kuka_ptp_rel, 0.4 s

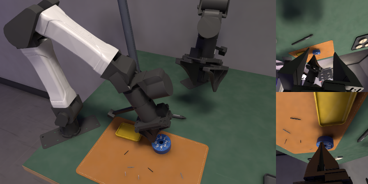R joints 45 -11 135 27 91 0, 263 -99 39, 35 33 -88, -71 71 -1, 2. L joints 50 -21 118 58 89 -33, 235 123 143, 26 -34 -90, 96 16 22, 75. Camera 620 -337 567, -69 38 -62, 50 87 -2

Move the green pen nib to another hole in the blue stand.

R: PTP_REL {A1 -0.01, A2 -0.09, A3 0.12, A4 -0.59, A5 0.22, A6 -0.08}
R: GRIP(0.0)
